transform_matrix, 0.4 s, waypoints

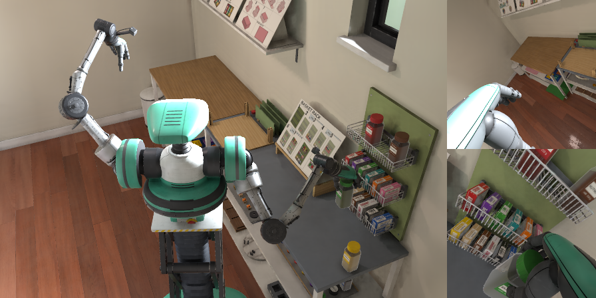R 60 -662 357, 5 -14 -99, 32 -94 15, 51, tips 16 13 125, 21 79 125, 4 79 125, -12 79 121, -28 88 110. L 393 267 793, 0 0 -100, -100 0 0, 96, tips 15 12 123, 21 -106 124, 4 -106 125, -13 -107 122, -28 -104 102. Base. Camera -1250 -210 1543, 80 3 -60, 1 -100 -4
right matrix: 0.946 0.320 0.046 0.060 0.323 -0.936 -0.139 -0.662 -0.002 0.146 -0.989 0.357; gripper: 0.051; thumb: 0.016 0.013 0.125; index: 0.021 0.079 0.125; middle: 0.004 0.079 0.125; ring: -0.012 0.079 0.121; little: -0.028 0.088 0.110
left matrix: 0.001 -1.000 -0.001 0.393 -1.000 -0.001 0.000 0.267 0.000 0.001 -1.000 0.793; gripper: 0.096; thumb: 0.015 0.012 0.123; index: 0.021 -0.106 0.124; middle: 0.004 -0.106 0.125; ring: -0.013 -0.107 0.122; little: -0.028 -0.104 0.102
base: 0.000 0.000 0.000

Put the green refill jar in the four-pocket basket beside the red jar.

right matrix: 0.936 0.348 0.050 0.136 0.352 -0.926 -0.138 -0.644 -0.002 0.147 -0.989 0.487; gripper: 0.036; thumb: 0.016 0.042 0.118; index: 0.020 0.063 0.123; middle: 0.004 0.069 0.123; ring: -0.012 0.075 0.121; little: -0.028 0.089 0.110
left matrix: 0.001 -1.000 -0.001 0.393 -1.000 -0.001 0.000 0.268 0.000 0.001 -1.000 0.793
